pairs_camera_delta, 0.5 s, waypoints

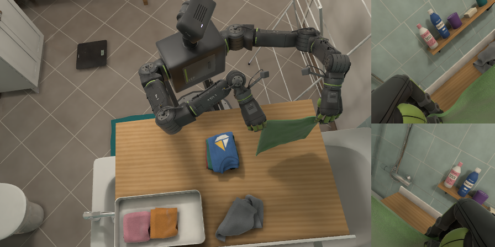R 303 7 1140, 40 50 77, 26 74 -62, 0, tips 15 43 123, 21 51 126, 4 40 122, -12 47 122, -27 49 109. L 517 -17 1126, 5 56 83, 12 -82 55, 0, tips 14 -41 125, 22 -53 126, 4 -50 126, -13 -47 122, -28 -49 109. Base. Camera 2248, -11 -37 -92

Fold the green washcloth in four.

R: position x=+3 y=+14 z=+49 rotation rx=+6.1 ry=-2.0 rz=+1.9 grip=+1 thumb thumb_x=+5 thumb_y=+34 thumb_z=-20 index index_x=-3 index_y=-24 index_z=-11 middle middle_x=+0 middle_y=-4 middle_z=-3 ring ring_x=+0 ring_y=+0 ring_z=+0 little little_x=-1 little_y=+0 little_z=+0 | L: position x=+7 y=+14 z=+50 rotation rx=+5.5 ry=+0.2 rz=-2.3 thumb thumb_x=+6 thumb_y=-41 thumb_z=-23 index index_x=-4 index_y=+26 index_z=-12 middle middle_x=+1 middle_y=+12 middle_z=-6 ring ring_x=+0 ring_y=+0 ring_z=+0 little little_x=+0 little_y=+0 little_z=+0 | base forward=+0 left=+0 turn_left=+0.0
